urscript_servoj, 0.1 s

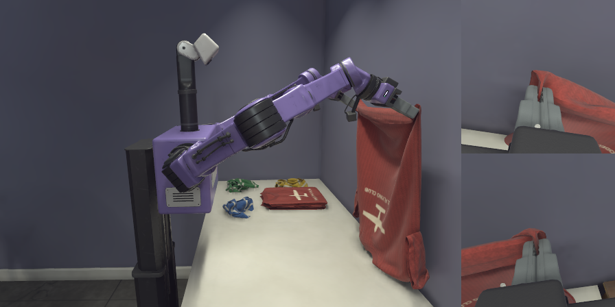R joints 127 38 78 82 -86 -73 70, 698 -199 1377, 87 0 -50, 0 -100 0, 4. L joints 114 42 97 84 -92 -82 68, 696 224 1377, 87 0 -50, 0 -100 0, 4. Torso joints 825. Base. Camera 228 -1051 1456, -3 98 -21, 100 3 -3
servoj([2.2176, 0.6714, 1.3558, 1.4370, -1.5004, -1.2675, 1.2204]) # right
rq_move(243) # right
servoj([1.9868, 0.7379, 1.6861, 1.4575, -1.6066, -1.4376, 1.1899]) # left
rq_move(245) # left
set_torso([0.825])
set_base([0.000, 0.000, 0.0000])

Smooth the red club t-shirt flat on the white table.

servoj([2.2504, 0.7524, 1.3203, 1.6005, -1.4281, -1.3448, 1.3025]) # right
rq_move(250) # right
servoj([1.9945, 0.8274, 1.6547, 1.6217, -1.5159, -1.5270, 1.2848]) # left
rq_move(252) # left
